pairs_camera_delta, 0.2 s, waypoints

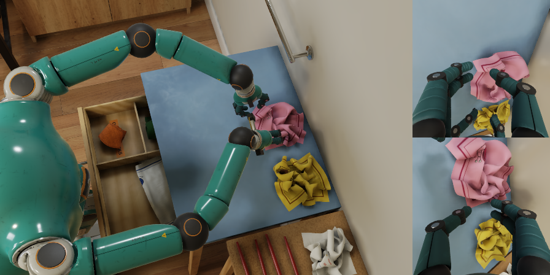R 201 12 1488, 44 3 90, 86 -29 -41, 34, tips 0 -26 145, 12 25 147, -12 25 147. L 155 -98 1542, 24 32 92, 93 -34 -13, 29, tips 0 24 145, 12 -23 147, -12 -22 146. Base. Camera 2180, 5 -41 -91

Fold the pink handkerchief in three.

R: position x=+4 y=-2 z=+1 rotation rx=+0.5 ry=+0.4 rz=-0.4 grip=+1 thumb thumb_x=+0 thumb_y=+1 thumb_z=+0 index index_x=+0 index_y=+0 index_z=+0 middle middle_x=+0 middle_y=-1 middle_z=+0 | L: position x=+4 y=-1 z=+2 rotation rx=+0.2 ry=+0.2 rz=-0.2 grip=+1 thumb thumb_x=+0 thumb_y=+0 thumb_z=+0 index index_x=+0 index_y=+0 index_z=+0 middle middle_x=+0 middle_y=+0 middle_z=+0
